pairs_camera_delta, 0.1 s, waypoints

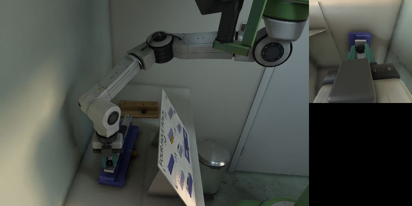R -162 214 823, -5 82 58, -100 -1 -8, 27. Base. Camera 769, 5 -82 -57

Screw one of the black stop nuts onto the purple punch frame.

position x=-1 y=+0 z=+0 rotation rx=-1.2 ry=+17.2 rz=+12.0 grip=+10 | base forward=+0 left=+0 turn_left=+0.0
